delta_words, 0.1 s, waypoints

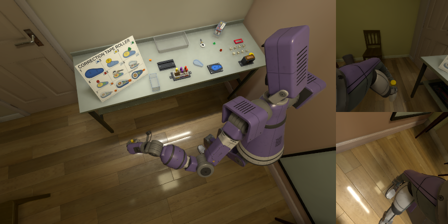R 762 1507 470, -40 86 32, 43 49 -75, 96, tips 15 -12 123, 21 106 124, 4 106 125, -13 107 122. L -168 975 195, -23 83 51, 91 1 41, 3, tips 15 -35 124, 16 -63 126, 6 -44 69, -10 -41 61. Base. Camera 1917, 5 93 37, 100 -5 0

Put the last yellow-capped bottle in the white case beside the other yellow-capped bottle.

R right 0 tipaway 0t500500500m500500500r500500500 L down 1 tipaway 0 close 3t500495499i501506498m500500500r500501501 B508474518
